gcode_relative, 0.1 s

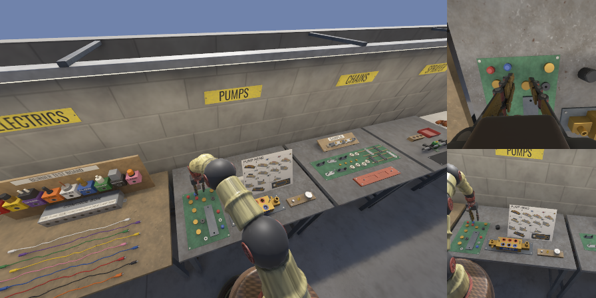R 626 408 87, 0 -1 -100, 36 -93 1, 35. Base. Camera 63 204 1056, 72 4 -69, 7 -100 0

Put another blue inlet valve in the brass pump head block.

G91 G1 X1.9 Y13.4 Z-8.6
